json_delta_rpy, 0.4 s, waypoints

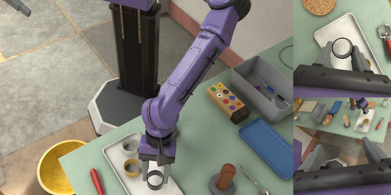R 420 -38 394, 0 82 -58, 99 -9 -12, 94. L 641 403 74, 37 10 -92, 26 -96 0, 47. Camera 969 518 857, -58 -25 -78, -39 92 0

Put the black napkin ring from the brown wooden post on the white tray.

{"right": {"position": {"x": -0.4, "y": 0.1, "z": 0.2}}, "left": {"position": {"x": -0.2, "y": -1.3, "z": -35.4}, "rotation": {"roll": 0.0, "pitch": -0.4, "yaw": 0.7}, "grip": 0.41}}
